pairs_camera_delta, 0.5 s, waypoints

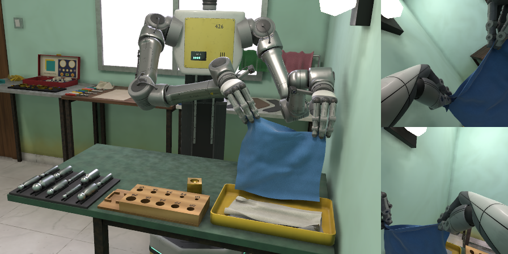R 179 -31 1054, 42 87 -25, -23 -17 -96, 0, tips 17 43 136, 25 54 136, 6 54 137, -11 52 131. L 358 17 1037, -13 97 -23, 17 25 95, 0, tips 17 -41 135, 26 -53 135, 7 -53 136, -11 -51 132. Base. Camera 1303, 2 -96 -28

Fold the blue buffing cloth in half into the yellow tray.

R: position x=-1 y=+11 z=+0 rotation rx=+0.0 ry=-0.6 rz=+0.4 thumb thumb_x=+2 thumb_y=+19 thumb_z=-7 index index_x=-3 index_y=-10 index_z=-4 middle middle_x=+0 middle_y=-7 middle_z=-4 ring ring_x=+0 ring_y=+0 ring_z=+0 | L: position x=-2 y=+12 z=-3 grip=+1 thumb thumb_x=+2 thumb_y=-19 thumb_z=-7 index index_x=-3 index_y=+9 index_z=-3 middle middle_x=-1 middle_y=+7 middle_z=-3 ring ring_x=+0 ring_y=-1 ring_z=+0 | base forward=+0 left=+0 turn_left=+0.0
